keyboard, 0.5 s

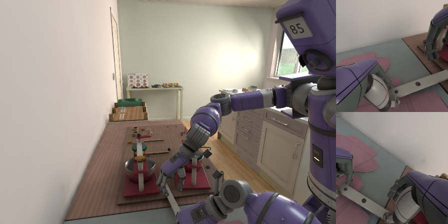R 18 461 569, 2 100 -6, -96 0 -28, 34, tips 15 22 124, 24 71 125, 6 72 126, -10 40 66. L 54 508 450, -10 93 36, 96 -1 29, 9, tips 16 -29 124, 15 -60 126, 7 -44 64, -10 -42 56. Base. Camera 542, 0 28 96, 100 0 0

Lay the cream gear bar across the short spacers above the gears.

R> f1 L> s1 x9 thumb -1 1 1 middle 0 -1 -1 ring 0 -1 0
